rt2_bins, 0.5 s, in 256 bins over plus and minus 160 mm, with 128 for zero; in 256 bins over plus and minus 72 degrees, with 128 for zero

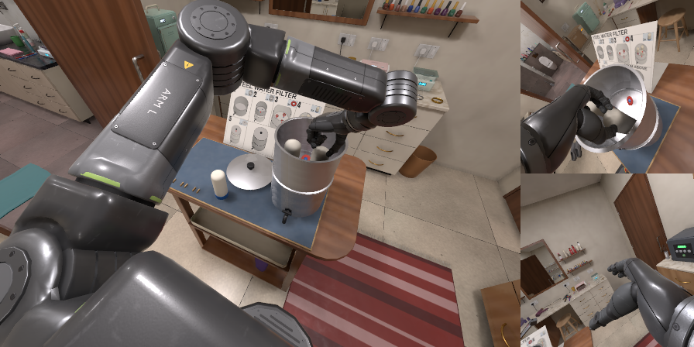R 282 -370 1372, 75 60 -30, 67 -67 32, 96, tips 15 -12 123, 21 106 124, 4 106 125, -13 107 122, -28 104 102. L 508 120 1111, 1 1 -100, -41 -91 -1, 31, tips 15 -24 124, 24 -69 125, 6 -71 125, -10 -40 66, -22 -40 59. Base. Head 30 48. Camera 59 69 1472, 58 32 -75, 50 -87 2

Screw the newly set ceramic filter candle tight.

0 127 129 128 128 128 128 0 128 128 128 128 128 128 128 128 128 128 128 128 128 128 128 128 128 128 128 128 24 215 128 124 127 128 131 127 128 128 128 128 128 126 127 128 127 128 128 128 128 128
